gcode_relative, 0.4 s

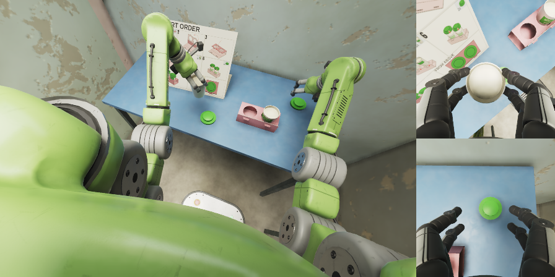R 722 -208 116, 48 2 -88, 3 -100 0, 85, tips 18 -50 146, 18 50 146, -18 50 147, -18 -50 146. L 550 250 184, 32 -27 -91, -65 -76 0, 53, tips 19 35 146, 18 -35 146, -18 -35 146, -18 36 146. Base. Camera 92 23 675, 41 16 -90, 37 -93 0

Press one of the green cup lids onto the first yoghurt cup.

T1 G91 G1 X11.7 Y-9.7 Z-9.2 A0.0 B-0.5 C-1.4 S84.8
T2 G91 G1 X11.2 Y-93.1 Z0.1 A0.3 B-0.1 C-7.4 S38.9
